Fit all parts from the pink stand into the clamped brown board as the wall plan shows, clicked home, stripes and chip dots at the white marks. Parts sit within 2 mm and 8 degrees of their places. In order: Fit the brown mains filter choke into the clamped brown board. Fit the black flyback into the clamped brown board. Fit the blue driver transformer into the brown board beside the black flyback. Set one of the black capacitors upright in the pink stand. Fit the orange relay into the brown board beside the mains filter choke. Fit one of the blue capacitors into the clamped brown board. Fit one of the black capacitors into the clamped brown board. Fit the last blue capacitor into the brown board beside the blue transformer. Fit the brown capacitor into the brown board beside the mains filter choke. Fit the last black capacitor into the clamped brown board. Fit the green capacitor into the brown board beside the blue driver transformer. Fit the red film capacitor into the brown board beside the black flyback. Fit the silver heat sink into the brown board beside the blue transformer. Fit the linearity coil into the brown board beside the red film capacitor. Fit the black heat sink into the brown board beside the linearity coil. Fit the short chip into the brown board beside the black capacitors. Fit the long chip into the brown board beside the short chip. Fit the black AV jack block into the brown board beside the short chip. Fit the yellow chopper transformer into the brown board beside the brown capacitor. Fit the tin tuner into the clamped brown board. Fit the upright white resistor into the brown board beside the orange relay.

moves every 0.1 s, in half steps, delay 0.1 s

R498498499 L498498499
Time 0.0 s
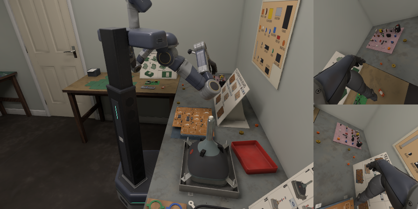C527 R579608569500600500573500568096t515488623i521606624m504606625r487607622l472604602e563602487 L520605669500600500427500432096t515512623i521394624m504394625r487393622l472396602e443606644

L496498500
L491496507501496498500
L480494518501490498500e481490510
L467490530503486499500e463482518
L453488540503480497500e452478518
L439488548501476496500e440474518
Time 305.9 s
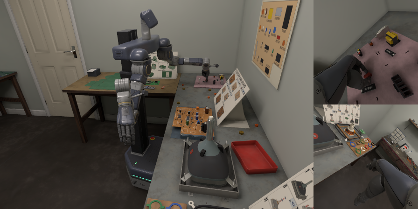C527 R460629430500600500514500401096t515488623i521606624m504606625r487607622l472604602e447642496 L615667702500600500473500404005t515467625i515438625m507457574r490460566l478461559e531613693

Lt500495500i500505500
Lt500495500i500505500
Lt501495498i501505498
Lt501489496i502511496m500500498r500500498l501499498
Lt502483493i503516493m500500497r500500497
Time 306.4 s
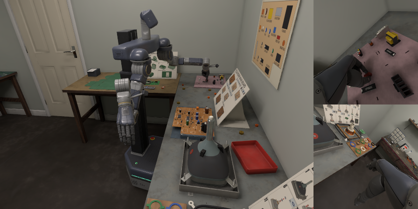C527 R459629430500600500514500401096t515488623i521606624m504606625r487607622l472604602e447642496 L615667702500600500473500404000t515464625i516442626m507457574r490460566l478461559e531613693

Lt502483493m500500497r500500497l501500497
Lt502483493i503517493m500500497r500500497l501500498
Lt502483494m500500497r500500497l500500498
Lm500500497r500500497l500500498
Lm500500497r500500497l500500498
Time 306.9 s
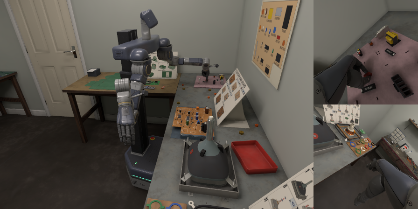C527 R460629430500600500514500401096t515488623i521606624m504606625r487607622l472604602e447642496 L615667702500600500473500404000t515463624i516442625m507456569r490460561l479460555e531613693

hold
Lm500500497r500499497l500499498
hold
Lm500500497l500499498
L498496500
L498490500m500499498r500499499l500499499
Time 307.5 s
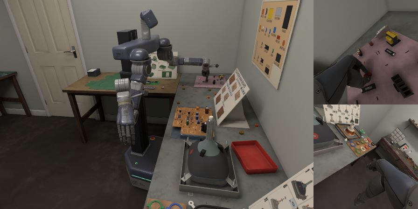C527 R460629430500600500514500401096t515488623i521606624m504606625r487607622l472604602e447642496 L615667702500600500473500404000t515463624i516442625m507456564r490459557l478459552e531613693

L498482500
L498476500
L498470500r500498499
L498464502
L498470502
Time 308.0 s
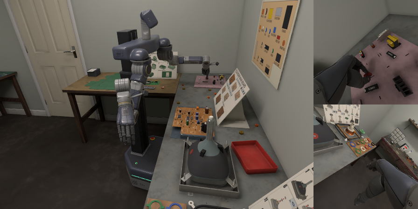C527 R460629430500600500514500401096t515488623i521606624m504606625r487607622l472604602e447642496 L615661702500600500473500404000t515463624i516442625m507455563r490457556l478458551e531611694

L498484500
Le502492502
hold
hold
hold
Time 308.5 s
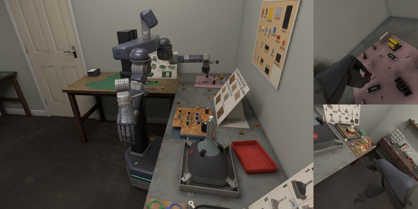C527 R460629430500600500514500401096t515488623i521606624m504606625r487607622l472604602e447642496 L615658702500600500473500404000t515463624i516442625m507455563r490457556l478458551e531609694

L498488480500510500500
L501478456500522500500
L501474430500532500500e496494504
L500476410500538500500e498494504
L498480398500540500500e504498500
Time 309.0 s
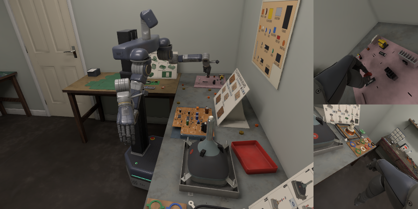C527 R459629430500600500514500401096t515488623i521606624m504606625r487607622l472604602e447642496 L616654690500600500456500410000t515463624i516442625m507455563r490457556l478458551e530608695

L498482394500540498500e512498496
L498484394498538500500e518498494
L496486394498534500500e528496490
L494486392500532500500
L492488394500530500500
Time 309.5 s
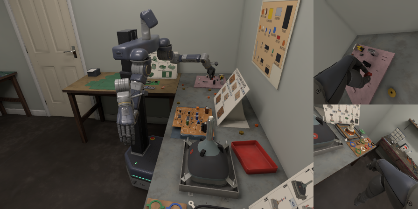C527 R459629430500600500514500401096t515488623i521606624m504606625r487607622l472604602e447642496 L615650661501600500427501432000t515463624i516442625m507455563r490457556l478458551e534607694

L488490394498528500500e542502477
L488490394498526500500e548498473
L486490394500524500500e555498467
L484492394500522500500e557500461
L480492396500522500500e555502455
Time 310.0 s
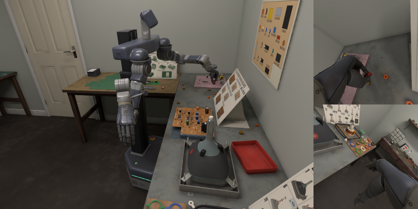C527 R459629430500600500514500401096t515488623i521606624m504606625r487607622l472604602e447642496 L612647631501600501412501452000t515463624i516442625m507455563r490457556l478458551e547607687

L478492396498522500500e555502449
L476494396498520500500e557498443
L474494398500518500500
L472494397500518500500
L468494397498518500500e547500425
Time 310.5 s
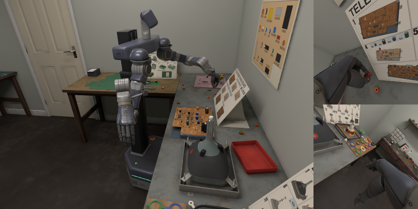C527 R459629430500600500514500401096t515488623i521606624m504606625r487607622l472604602e447642496 L606645601501600500405501470000t515463624i516442625m507455563r490457556l478458551e563607671

L464494399498516500500t503483494e543498421
L462494399500516500500e540496415
L460496401500516500500e534496411
L458496403500516500500e526498408
L456494403498516500500e520496410
